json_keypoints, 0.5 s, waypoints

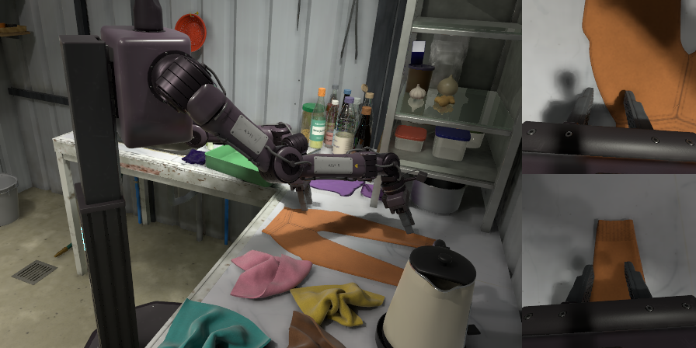R 717 -375 44, 32 -39 -87, -76 -65 1, 42. L 518 -114 26, 18 -22 -96, -77 -64 0, 42. Camera -192 -1083 676, 44 80 -42, 89 -46 5
{"right": {"points": [678.5, -328.4, 147.7, 740.3, -355.0, 43.6, 693.1, -394.9, 44.2]}, "left": {"points": [496.5, -87.1, 141.3, 493.9, -133.4, 26.4, 541.6, -94.2, 26.2]}}

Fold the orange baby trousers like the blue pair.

{"right": {"points": [696.2, -331.8, 128.8, 759.0, -360.2, 25.8, 711.6, -399.7, 26.2]}, "left": {"points": [497.5, -87.3, 135.6, 494.0, -132.9, 20.4, 541.6, -93.5, 19.9]}}
